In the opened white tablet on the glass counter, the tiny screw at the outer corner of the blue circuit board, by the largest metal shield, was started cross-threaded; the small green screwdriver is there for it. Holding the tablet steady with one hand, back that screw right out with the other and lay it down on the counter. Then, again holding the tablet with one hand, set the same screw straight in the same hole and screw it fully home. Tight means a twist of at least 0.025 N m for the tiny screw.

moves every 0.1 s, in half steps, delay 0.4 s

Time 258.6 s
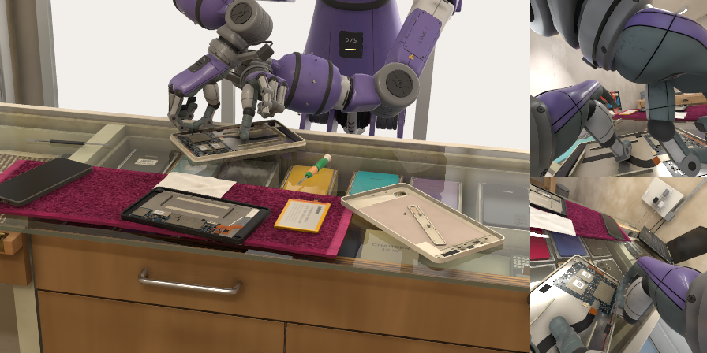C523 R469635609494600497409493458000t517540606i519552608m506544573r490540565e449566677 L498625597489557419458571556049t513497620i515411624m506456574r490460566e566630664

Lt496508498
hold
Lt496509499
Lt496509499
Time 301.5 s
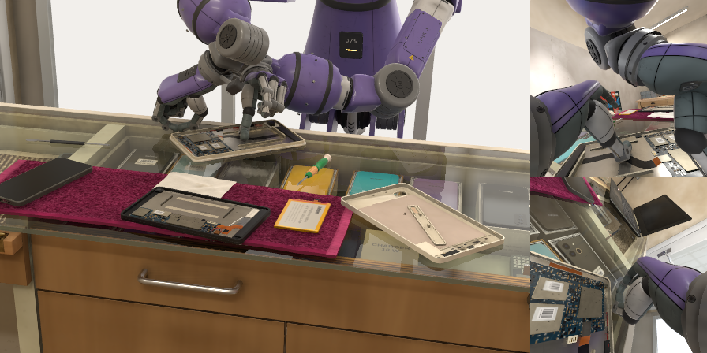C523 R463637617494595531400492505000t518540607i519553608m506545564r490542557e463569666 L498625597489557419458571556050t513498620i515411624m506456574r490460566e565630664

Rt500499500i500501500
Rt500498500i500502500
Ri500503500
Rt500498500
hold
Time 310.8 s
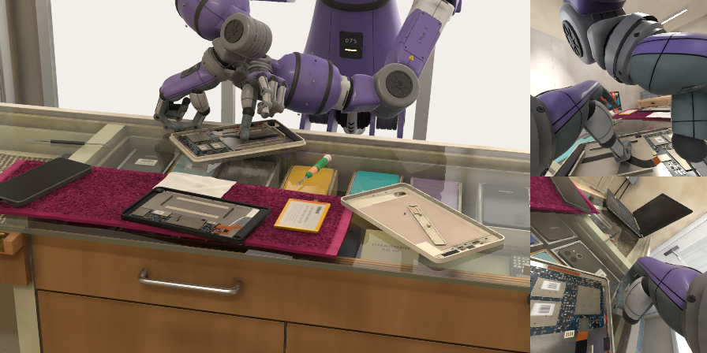C523 R463637617492598516400491503000t517540606i519553607m507544573r490540565e457567670 L497625597489557419458571556049t513497619i515411624m506456574r490460566e565630664

Rm500500497r500500497 Lt496507499
Lt496508498
Rm500500497r500501498 Lt496509498
Lt496508498
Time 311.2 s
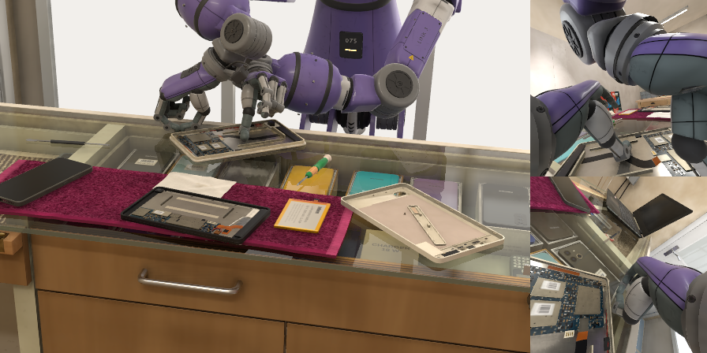C523 R463637617492598516400491503000t517540606i519553608m507544569r490540561e457567670 L497625597489557419458571556049t513498620i515411624m506456574r490460566e565630664

Rm500501498r500501499
Lt496508499
Lt496511499
Lt496508499
Lt496511499
Lt496507499
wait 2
R500500498 Lt496508499
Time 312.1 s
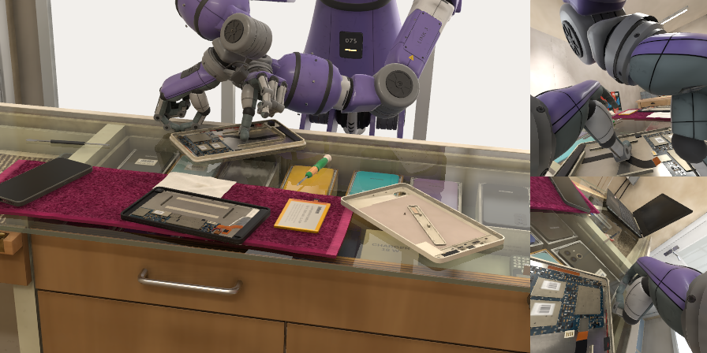C523 R463637617492598515400491503000t517540606i520553608m507545565r490542558e457567670 L497625597489557419458571556049t513498620i515411624m506456574r490460566e565630664

Lt496511498
Lt496508499
R500498500 Lt496511498
R498496500
Rr500501500 Lt496509498
R500498498 Lt496510498
R500498498
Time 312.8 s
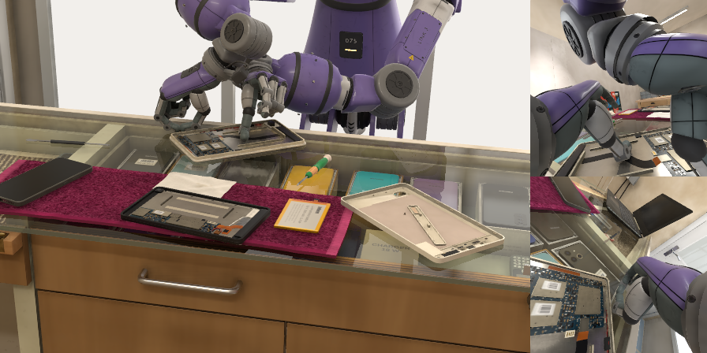C523 R463637616492598516400491503000t517540606i520553608m507545565r490542558e457567670 L497625597489557419458571556049t513498620i515411624m506456574r490460566e565630664

hold
hold
hold
R500500500
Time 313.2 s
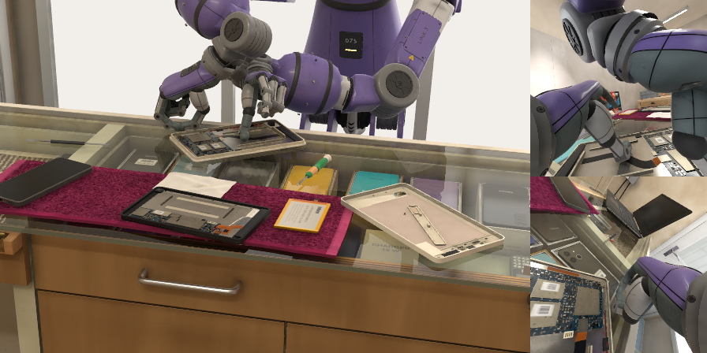C523 R463637617492598516400491503000t518541606i520552607m507545565r490542558e457567670 L497625597489557419458571556049t513498619i515411624m506456574r490460566e565630664

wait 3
R498498500
R498494500
R500492502
R500492504
R498494506
R498496506
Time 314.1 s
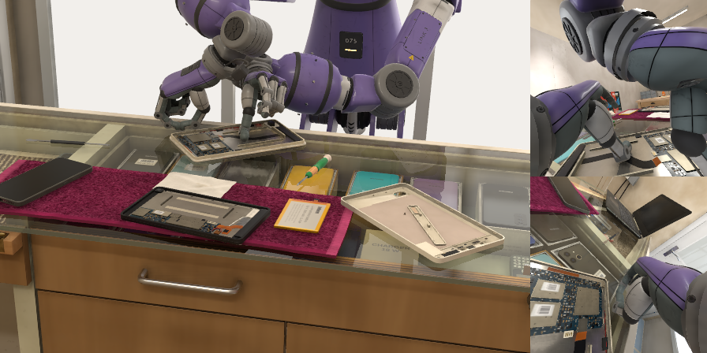C523 R463636617492598516400491503000t518541606i520552607m507545565r490543558e457567670 L497625597489557419458571556050t513498619i515411624m506456574r490460566e565630664

R498498504
R500500502
hold
hold
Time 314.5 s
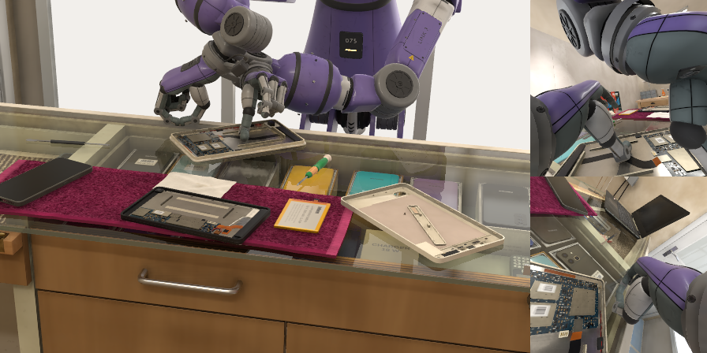C523 R463634617492598515400491503000t518541606i520552607m507545565r490543558e456566671 L497625597489557419458571556050t513498619i515411624m506456574r490460566e565630664

hold
R500494498500502500500
R500486498498506500500
R500480498496512500500
R502476498494514500500e506484498
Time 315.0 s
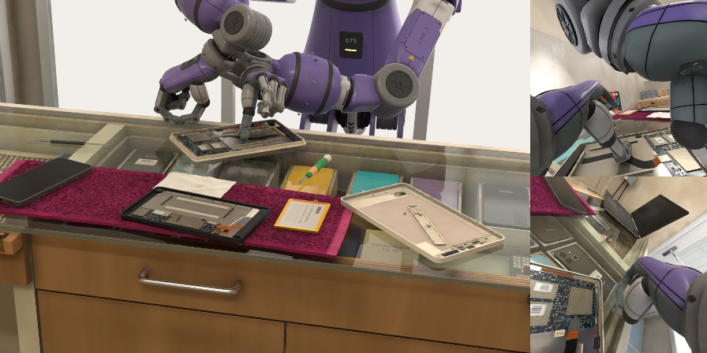C523 R463634618492598516400491503000t518541606i520552607m507545565r490543558e456565671 L497625597489557419458571556050t513498619i515411624m506456574r490460566e565630664

R504472496494514500500e506480500
R504472498494514500500e510476500 Le502502502
R504474498494516500500e510476500
R508474498494516500500e512478498
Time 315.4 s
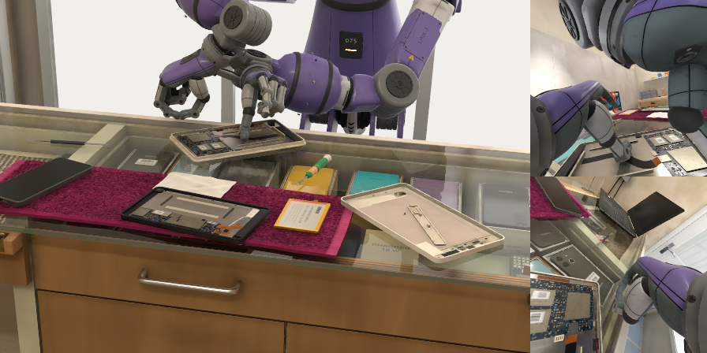C523 R463631618493599514401491509000t518541606i520552607m507545565r490543558e456565671 L497625597489557419458571556050t513498619i515411624m506456574r490460566e565630664

R510474498496514500500e512478500
R512476500496514500500e514478498
R514476502494514502500e514478498
R516476500494514502500e516480496
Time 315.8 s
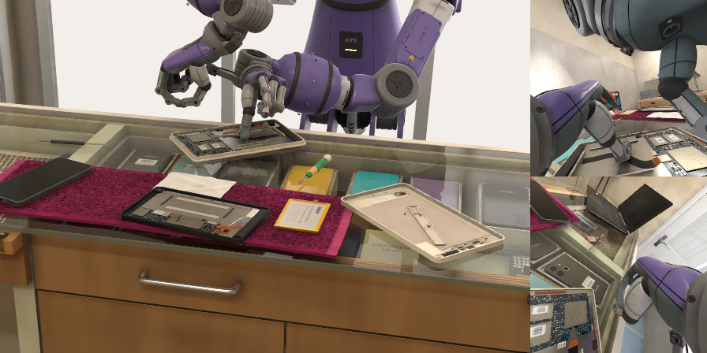C523 R464625617494599510402492520000t518541606i520552607m507545565r490543558e458560671 L497625597489557419458571556050t513498619i515411624m506456574r490460566e565630664

R516478500494516502500e514486496
R518478500494516500500e512490496
R516482500496512500500e514484498
R512488500498508500500e512488498
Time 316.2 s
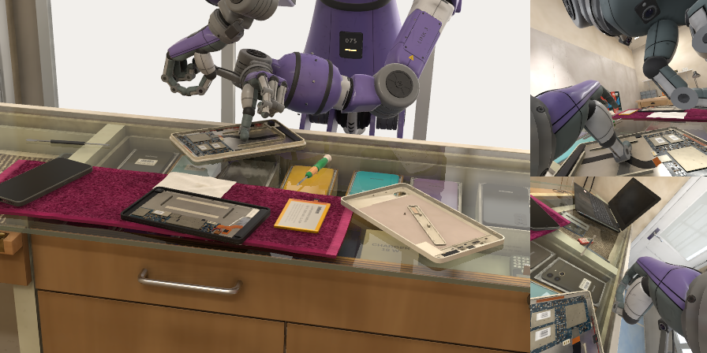C523 R467620617494600506405492530000t518541606i520552607m507545565r490543558e461555671 L497625597489557419458571556050t513498619i515411624m506456574r490460566e565630664

R506492500e506492500
R502498500500502500500e502498500
Re504494500
hold
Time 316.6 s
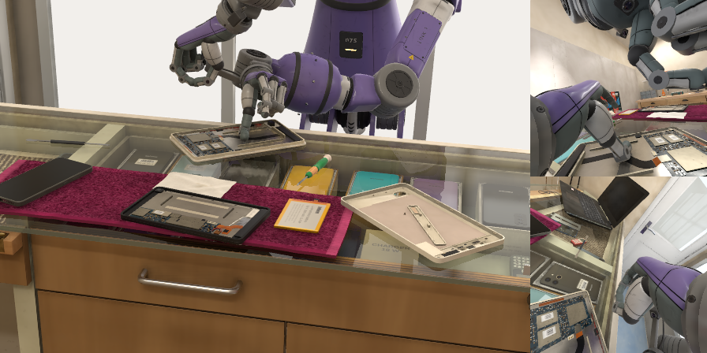C523 R471616618494600503408493540000t518541606i520552607m507545565r490543558e463552670 L497625597489557419458571556050t513498619i515411624m506456574r490460566e565630664

hold
hold
R496506500500498500500
R492514498498494500500
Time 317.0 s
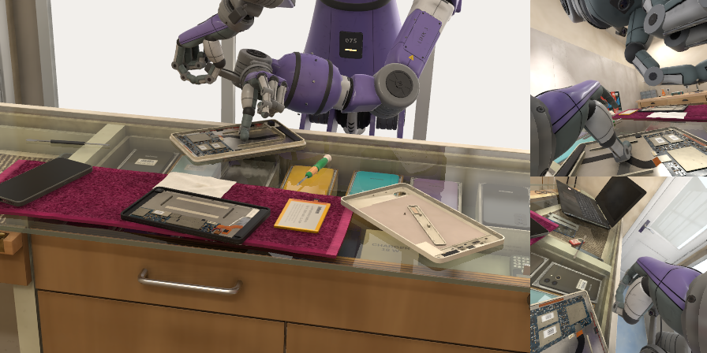C523 R471615618494600503409493541000t518541606i520552607m507545565r490543558e464551670 L497625597489557419458571556050t513498619i515411624m506456574r490460566e565630664

R488520498498492500500
R486524500498490500500
R486526500498488500500
R486528498498488500500
R486528498498490502500
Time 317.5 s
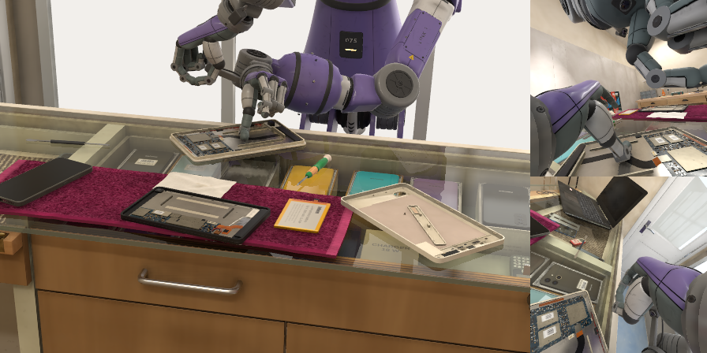C523 R471616617494600502408493539000t518541606i520552607m507545565r490543558e464551670 L498625597489557419458571556050t513498619i515411624m506456574r490460566e565630664

R486528498498490502500
R488528498498490500500
R490530498498488500500
R490532498498490500500
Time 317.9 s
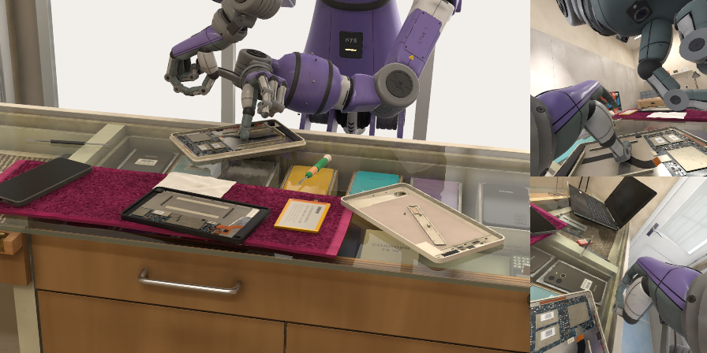C523 R468621617494600500406494532000t518541606i520552607m507545565r490543558e461553671 L497625597489557419458571556050t513498619i515411624m506456574r490460566e565630664

R490532498498490500500
R492532496498492500500
R494532498498492500500
R496526498498494500500
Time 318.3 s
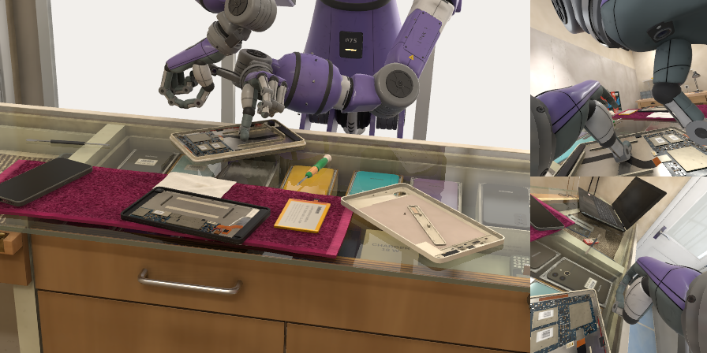C523 R465627617493600499403493525000t518541606i520552607m507545565r490543558e458555672 L497625597489557419458571556050t513498619i515411624m506456574r490460566e565630664

R496520498498494500500
R498514498
hold
R500504500
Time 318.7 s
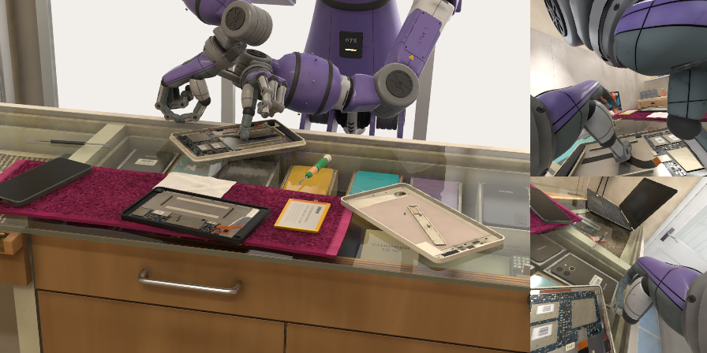C523 R464634617493600497402494519000t518541606i520552607m507545565r490543558e457559672 L497625597489557419458571556050t513498619i515411624m506456574r490460566e565630664

R500504498
hold
hold
R498500500
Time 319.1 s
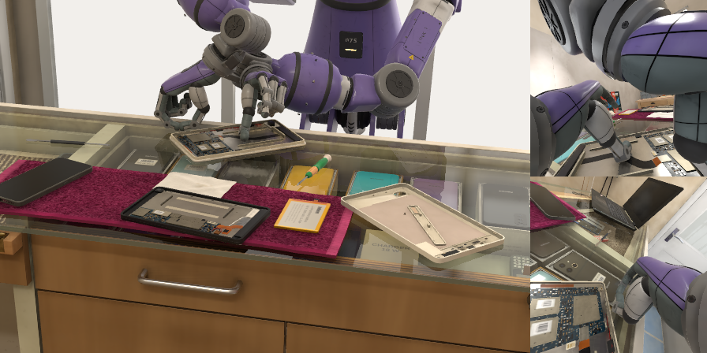C523 R463637616493600496402494516000t518541606i520552607m507545565r490543558e456560672 L497625597489557419458571556050t513498619i515411624m506456574r490460566e565630664

hold
hold
hold
hold
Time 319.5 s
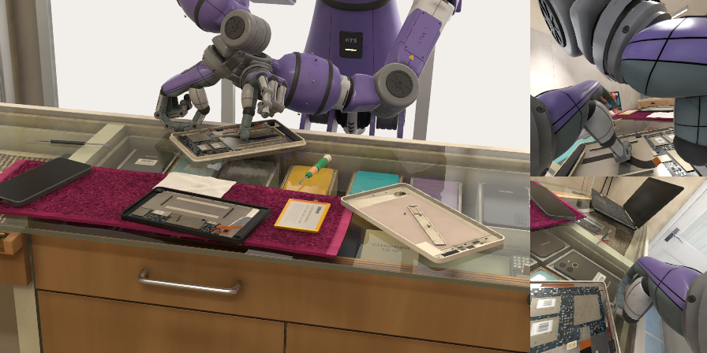C523 R463637616493600496402494516000t518541606i520552607m507545565r490543558e456560672 L497625597489557419458571556050t513498619i515411624m506456574r490460566e565630664

Rt500503499i500498499m500499500
Rt500502499m500499501r500499501
hold
Rm500500501
Rm500500502r500500501
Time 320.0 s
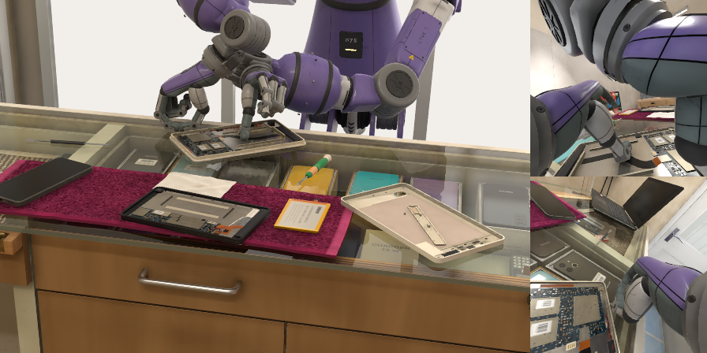C523 R463637616493600496402494516000t518541606i520552607m507545565r490543558e456560672 L497625597489557419458571556050t513498619i515411624m506456574r490460566e565630664

Rr500500502
hold
hold
hold
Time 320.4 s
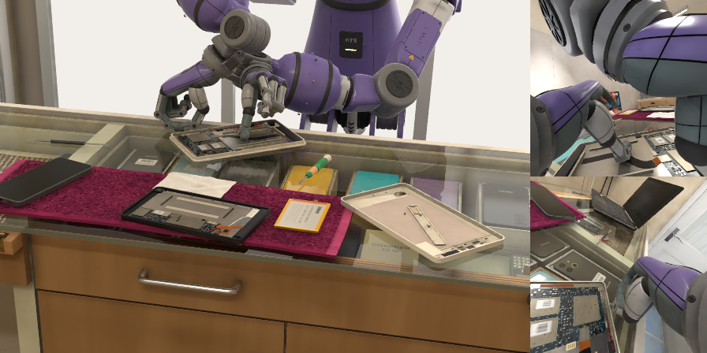C523 R463637616493600496402494516000t517541606i519552607m507544566r490542558e456560672 L497625597489557419458571556050t513498619i515411624m506456574r490460566e565630664

Rm500500501
Rt500501499i500499499
Rr500499501
Rm499500501
Ri500499500
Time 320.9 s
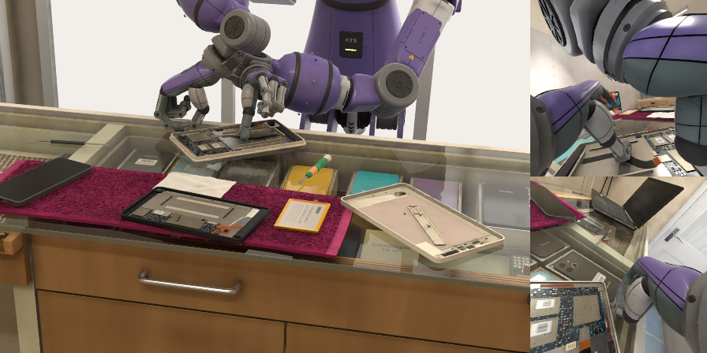C523 R463637616493600496402494516000t517541606i519552607m507544567r490542560e456560672 L497625597489557419458571556050t513498619i515411624m506456574r490460566e565630664

Rm500500501r500500501
Rm500500501
hold
hold
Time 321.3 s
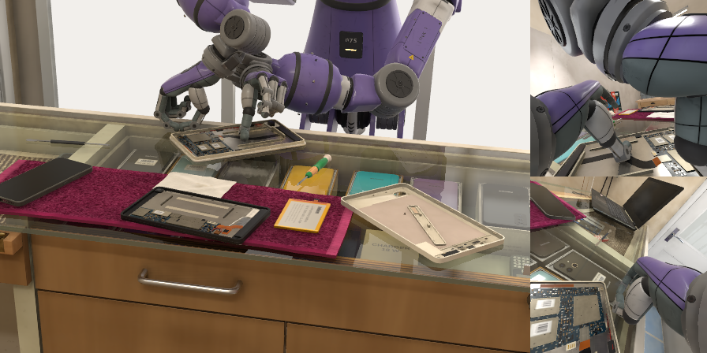C523 R463637616493600496402494516000t517540606i519552607m507544568r490541561e456560672 L497625597489557419458571556050t513498619i515411624m506456574r490460566e565630664

Rt500501500m500500501
hold
Rm500500501r500500501
Rm500500501
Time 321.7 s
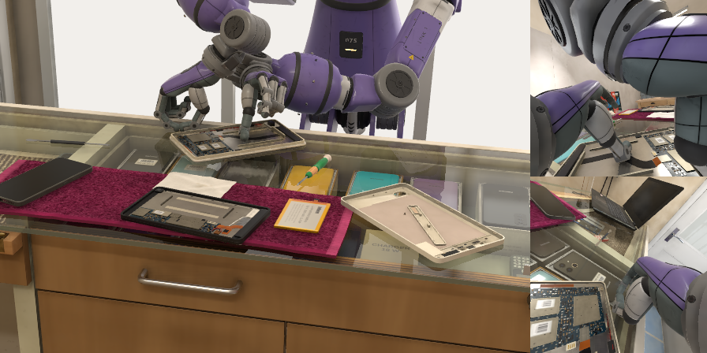C523 R463637616493600496402494516000t517540606i519552608m506544569r490541562e456560672 L497625597489557419458571556050t513498619i515411624m506456574r490460566e565630664

Rm500500501r500500501
Rm500500501r500500501
Rm500500501
Ri500499500
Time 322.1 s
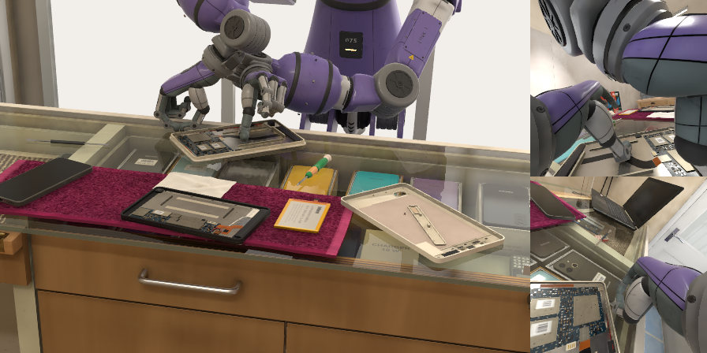C523 R463637616493600496402494516000t517540606i519552608m506543570r490541562e456560672 L497625597489557419458571556050t513498619i515411624m506456574r490460566e565630664

Rm500500501
hold
hold
hold
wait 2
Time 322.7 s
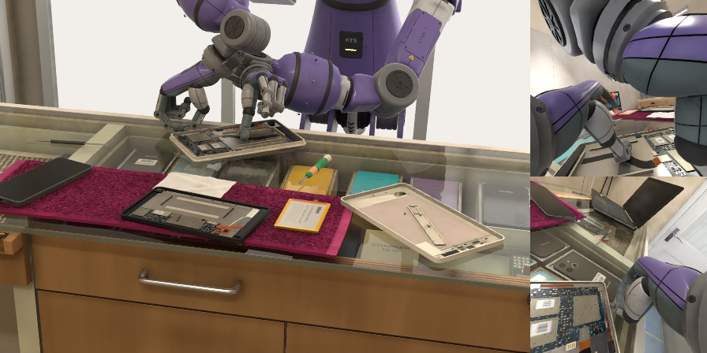C523 R463637616493600496402494516000t517540606i519553608m507543571r490541564e456560672 L497625597489557419458571556050t513498619i515411624m506456574r490460566e565630664

hold
hold
hold
hold
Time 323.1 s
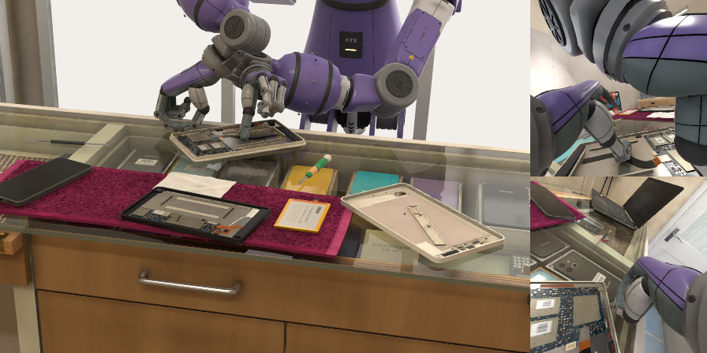C523 R463637616493600496402494516000t517540606i519553608m507543572r490541564e456560672 L497625597489557419458571556050t513498619i515411624m506456574r490460566e565630664

hold
hold
hold
hold
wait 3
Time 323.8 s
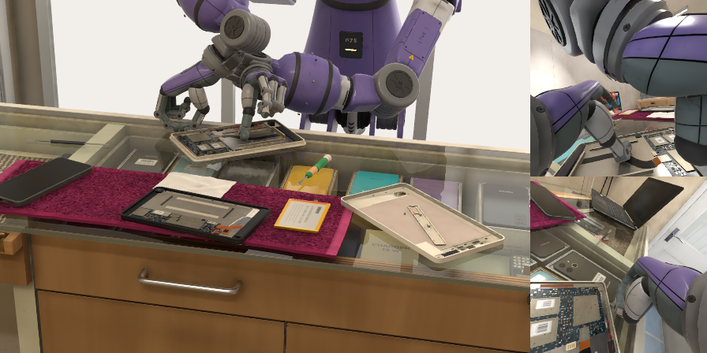C523 R463637616493600496402494516000t517540606i519553608m507543572r490541564e456560672 L497625597489557419458571556050t513498619i515411624m506456574r490460566e565630664

Rt501502499i501498499
Rm500500498r500500499
Rr500500498
Rt500502499i500498499m500500497
Rr500500498
Rm500501499
hold
R500500498500500498500
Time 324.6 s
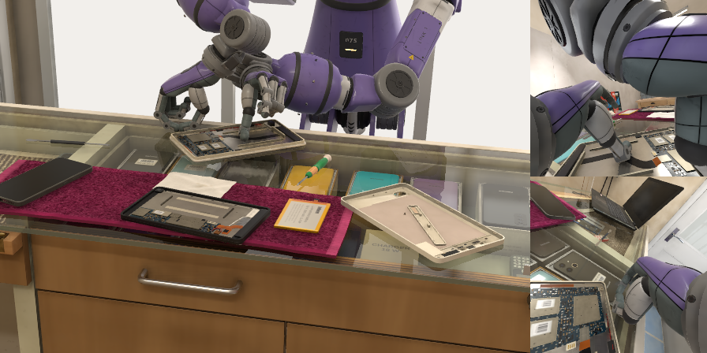C523 R463637616493600496402494516000t518540606i520552608m507543570r490541563e456560672 L497625597489557419458571556050t513498619i515411624m506456574r490460566e565630664

R500494494504500492500
R498486488508500486500
R498486486
R500490488504500496500
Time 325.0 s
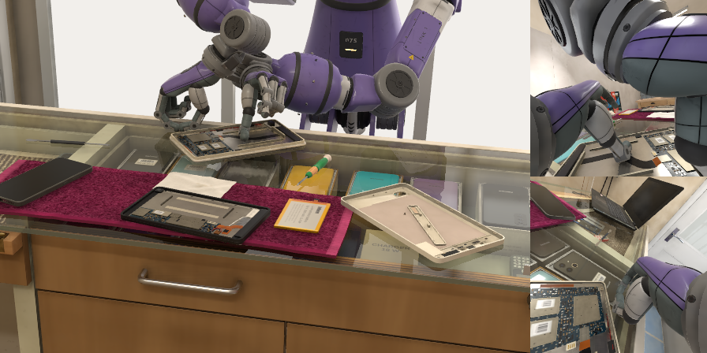C523 R463637616493600496402494516000t517540606i519552608m507544568r490541561e456560672 L497625597489557419458571556050t513498619i515411624m506456574r490460566e565630664

hold
Rt500503499i500498499m500500499r500501499
Ri500497498
Ri500498499
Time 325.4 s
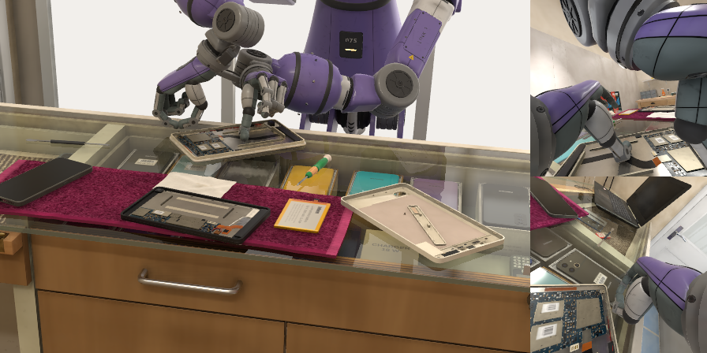C523 R463635615500600499401500516000t517540606i519552608m507544569r490541561e456560673 L497625597489557419458571556050t513498619i515411624m506456574r490460566e565630664

Rt501502499
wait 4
Rt500501499m500500501r500499501
Ri500499499
hold
Rr500500501
Rm500500501
hold
hold
Rm500500501r500500501
hold
Rt500501500i500499500m500500501
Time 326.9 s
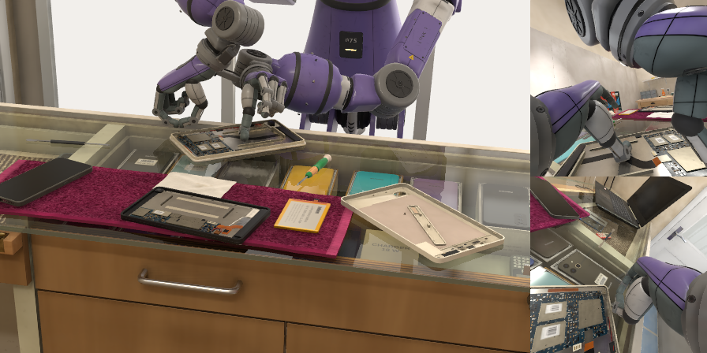C523 R464634614500600500401500516000t517540606i519552608m507544569r490541562e456560672 L497625597489557419458571556050t513498619i515411624m506456574r490460566e565630664

Rm499500501r500500501
Rm499500502
hold
Rm500500501
Rr500500501
R500500498498498500500
R500500498498486500500t500500499i500500499m500500501r500499501e494490508
R498502500496474498500t500499500i500502500m500500502r500499502
R498502502496468498500t500498500i499503500
R498500502496466498500i500503500m500500502
R498500500496464498500r500500501e466508528
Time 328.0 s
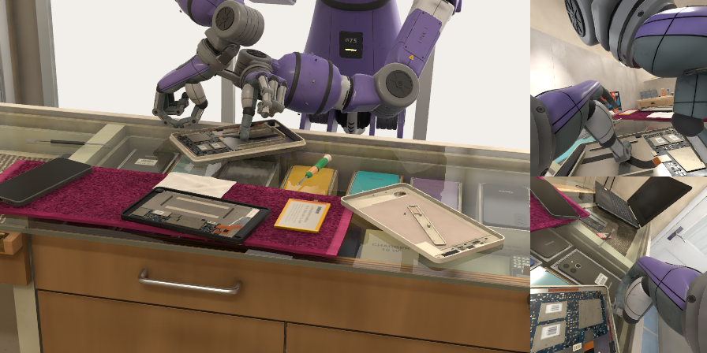C523 R464634614500600500401500516000t517540607i519553608m506544571r490541564e456560672 L497625597489557419458571556050t513498619i515411624m506456574r490460566e565630664

R496502500494464498500i500501500
R496502500494464498500
R498502502494466498500
R498500502496466500500
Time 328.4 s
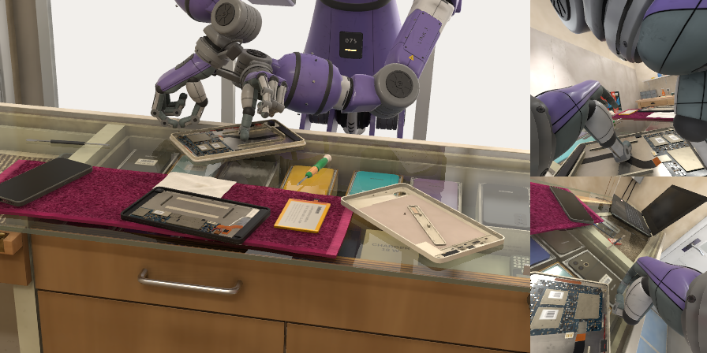C523 R463634614501600497400501495000t517539606i519555608m506544573r490540565e452558676 L497625597489557419458571556050t513498619i515411624m506456574r490460566e565630664

R496502500496466500500
R496502500496466498500
R498502500494466498500e467524538
R496500500494466498500
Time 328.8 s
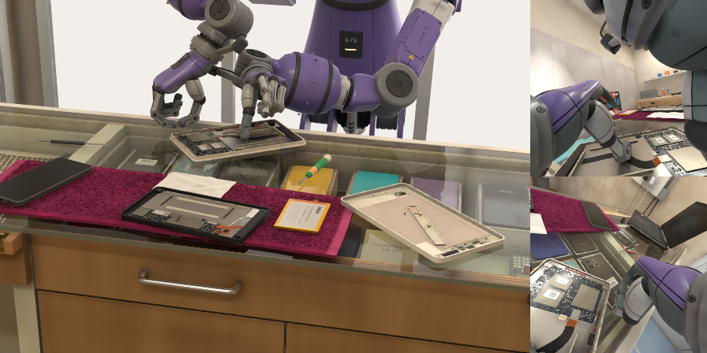C523 R463635614503600494405501469000t517538606i519556608m506543574r490540566e445560683 L497625597488557419458571556050t513498619i515411624m506456574r490460566e566630664

R496500500496466498500
R498500500496464498500
R498502500494466498500
R496502502494466498500
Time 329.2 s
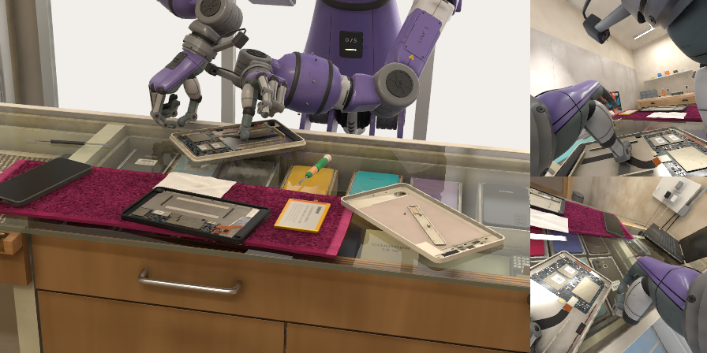C523 R463635614506600492416500447000t517538606i519556608m506543574r490540566e439562690 L497625597488557419458571556050t513498619i515411624m506456574r490460566e566630664

R496500500496466498500
R496500500496466498500e486500532
R498500500494466498500
R498502500494466498500e484516532
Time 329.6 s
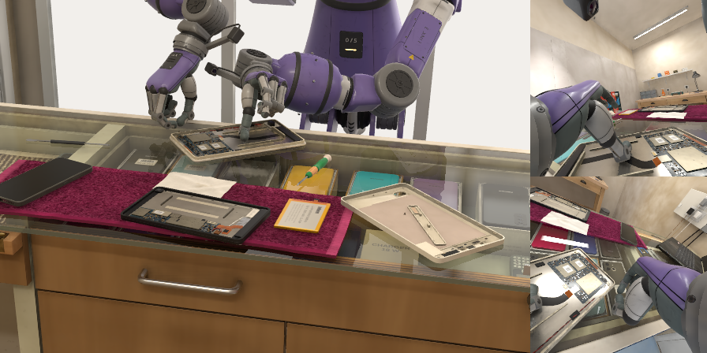C523 R462635614509599490432499427000t517538606i519556608m506543574r490540566e434565697 L497625597488557419458571556050t513498619i515411624m506456574r490460566e566630664

R496502500496468498500
R496506500498480498500
R498506500
hold
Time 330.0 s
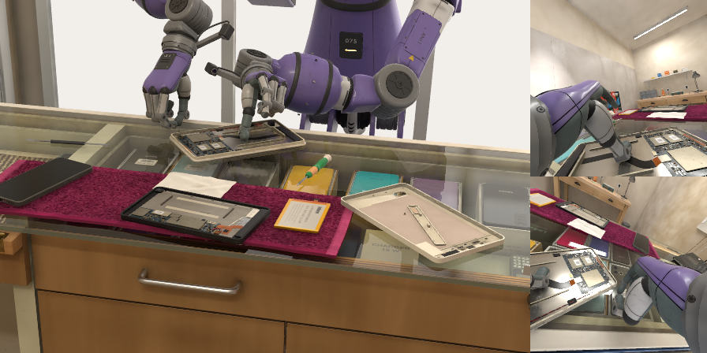C523 R462635615512599490452497412000t517538606i519556608m506543574r490540566e431566704 L498625597489557419458571556050t513498619i515411624m506456574r490460566e565630664

R500502498500500500500
hold
hold
hold
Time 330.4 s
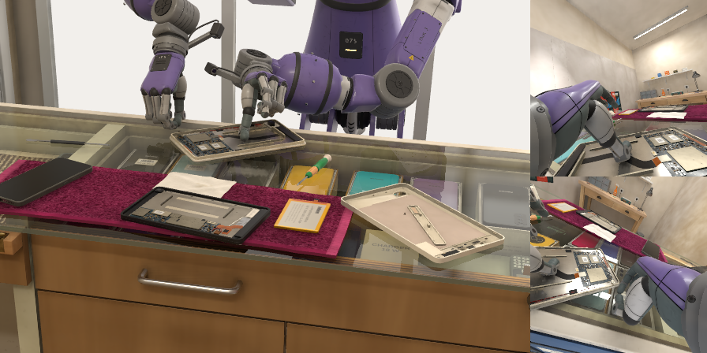C523 R461635615515598490466495406000t517538606i519556608m506543574r490540566e429568708 L497625597489557419458571556050t513498619i515411624m506456574r490460566e565630664

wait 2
R504502500
R508504502
R508506502
R506506500
R504506500
hold
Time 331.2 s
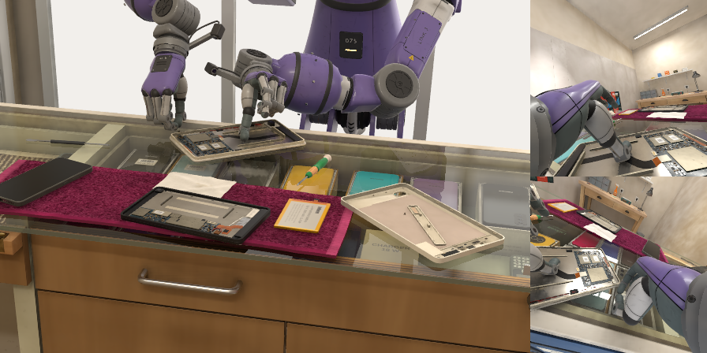C523 R462636615515598490466495406000t517538606i519556608m506543574r490540566e429568707 L497625597489557419458571556050t513498619i515411624m506456574r490460566e565630664

hold
hold
hold
hold
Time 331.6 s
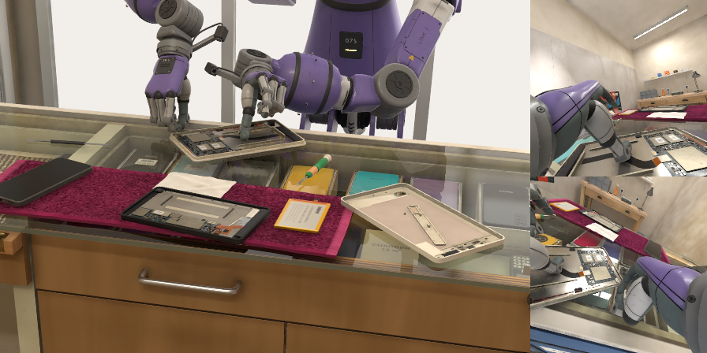C523 R463637615515598490466495406000t517538606i519556608m506543574r490540566e429569707 L497625597489557419458571556050t513498619i515411624m506456574r490460566e565630664

hold
hold
hold
R498502498
R498504498
R500504500
R500504500
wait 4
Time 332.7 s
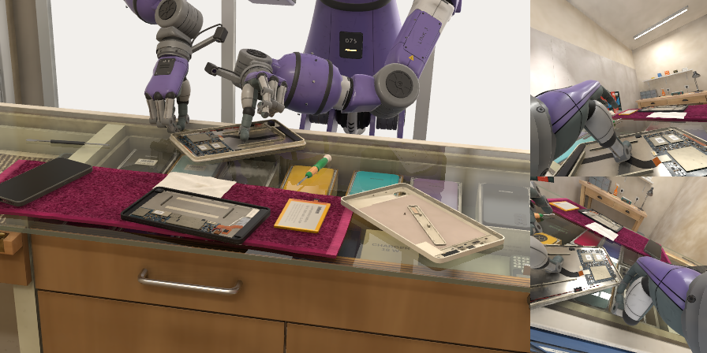C523 R463637615515598490466495406000t517538606i519556608m506543574r490540566e429569707 L497625597489557419458571556050t513498619i515411624m506456574r490460566e565630664

hold
hold
hold
hold
Ri499501500
hold
R500502498
hold
hold
hold
Rt501499500
R502502498i500500501
hold
Ri500501501
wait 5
Rt499504500i500495500
hold
Rt500504500
Rt500499500i500499499
Rt501502498i501497497m500500499r500500499
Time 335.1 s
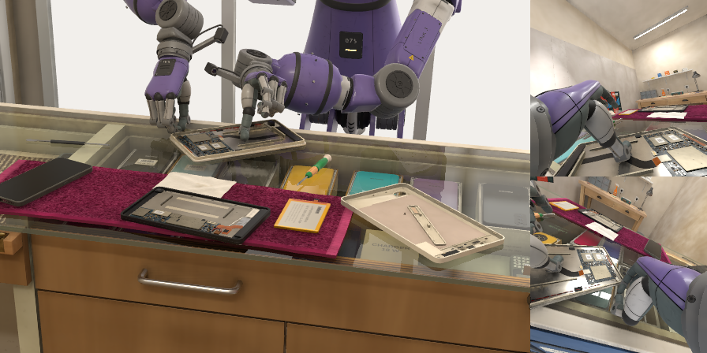C523 R463637615515598489466495406000t518537606i519556608m506543574r490540566e429569707 L497625597489557419458571556050t513498619i515411624m506456574r490460566e565630664

Rt501503498i501496497m500500497r500500497
hold
Rm500500497r500500497
Rt500502499i500497499m500500497r500500497
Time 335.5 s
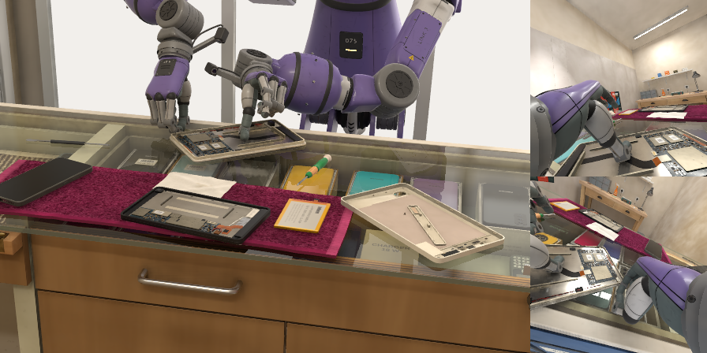C523 R464637615515598490466495406000t517540607i519553609m506543574r490540566e429569706 L498625597489557419458571556050t513498619i515411624m506456574r490460566e565630664

Ri500498499m500500497
Rr500501498
Rt501502499
hold
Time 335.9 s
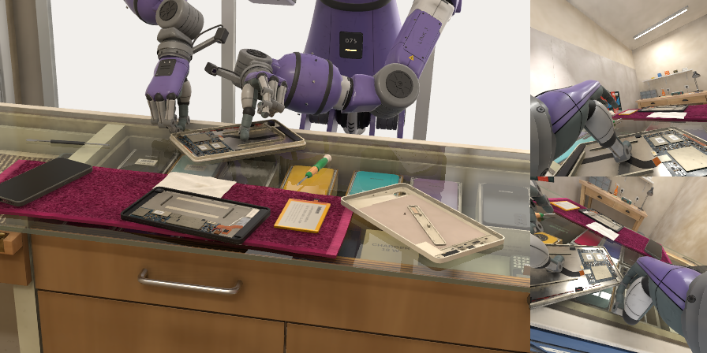C523 R463638615515598490466495406000t517540606i519553608m506543571r490540563e429569706 L497625597489557419458571556050t513498619i515411624m506456574r490460566e565630664

hold
R500500500
hold
R500498500
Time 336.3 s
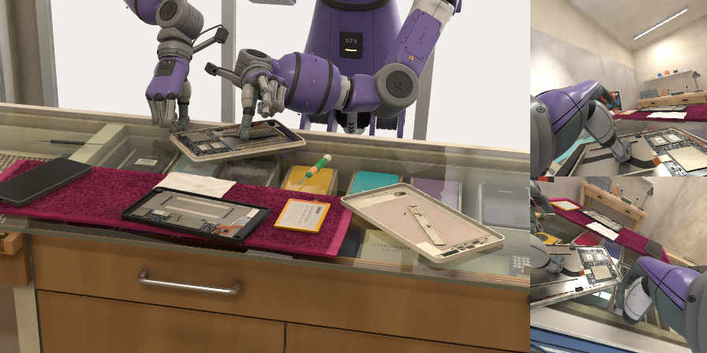C523 R463638615515598490466495406000t517540606i519552608m507543568r490541560e429569706 L497625597489557419458571556050t513498619i515411624m506456574r490460566e565630664

hold
R498496498
R498496498
R500496498
